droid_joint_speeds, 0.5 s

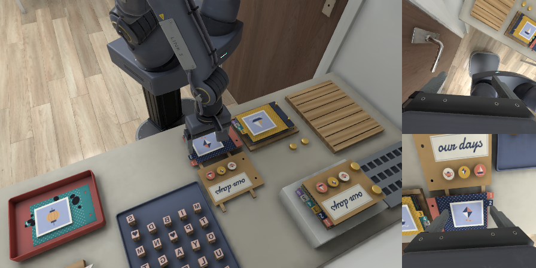R joints -3 33 -14 118 -26 29 35, 393 -251 44, 0 0 -100, -35 -94 0, 98. L joints 3 -17 10 109 -17 90 7, 273 269 355, 0 0 -100, 0 -100 0, 110. Torso joints 501. Base. Camera 677 -570 668, -41 42 -81, 71 70 1

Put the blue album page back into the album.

[-0.01, 0.02, 0.00, -0.01, 0.00, -0.01, 0.01, 0.11, 0.00, 0.00, 0.00, 0.00, 0.00, 0.00, 0.00, 0.00, 0.000, 0.000, 0.000, 0.000]
